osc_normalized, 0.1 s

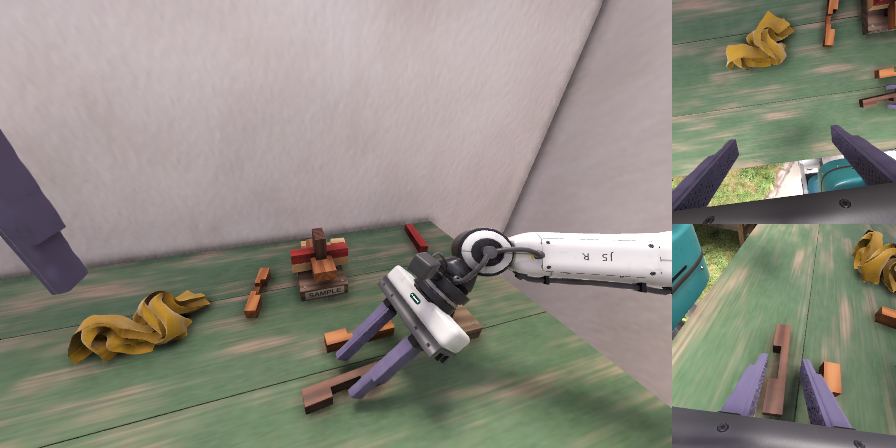R 335 -94 35, -6 70 -71, 100 8 0, 45. L 340 220 283, 0 0 -100, 0 -100 0, 128. Base. Camera 158 -23 402, 84 -22 -49, -25 -97 0

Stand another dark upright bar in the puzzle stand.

[-0.005, 0.024, -0.027, 0.000, 0.000, 0.000, 0.30, 0.000, 0.000, 0.000, 0.000, 0.000, 0.000, -1.00, 0.000, 0.000, 0.000]
